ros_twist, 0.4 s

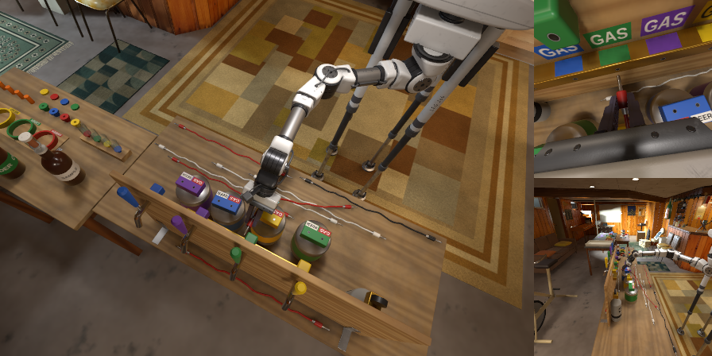R 961 -290 267, 56 -1 -83, 0 -100 2, 16. Base. Camera 1206 -157 1085, -44 -17 -88, -46 89 5

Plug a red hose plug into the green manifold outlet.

twist: {linear: {x: 0.051, y: -0.001, z: 0.000}, angular: {x: 0.00, y: 0.00, z: 0.00}}
gripper: {position: 0.000}
cmd_vel: {linear: {x: 0.000, y: 0.000}, angular: {z: 0.000}}
